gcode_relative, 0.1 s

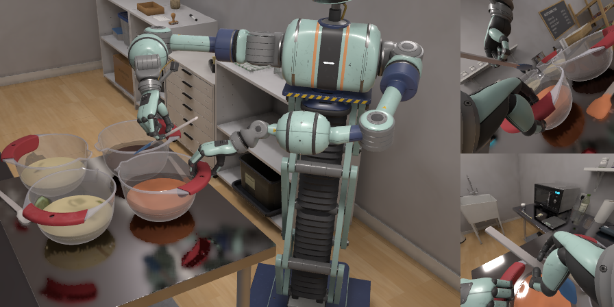R 497 -405 260, 3 48 -88, 98 -17 -6, 7, tips 17 31 106, 18 62 108, 6 45 63, -10 43 56. L 443 -318 127, 11 -33 -94, -28 89 -35, 26, tips 16 -26 124, 21 -66 125, 4 -67 125, -12 -71 121. Camera 1859 98 988, -86 -20 -47, -23 97 1

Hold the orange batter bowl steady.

T1 G91 G1 X1.2 Y-1.8 Z-11.3 A0.1 B0.1 C-0.4 S0.0
T2 G91 G1 X0.0 Y0.0 Z0.0 A0.0 B0.0 C0.0 S10.8
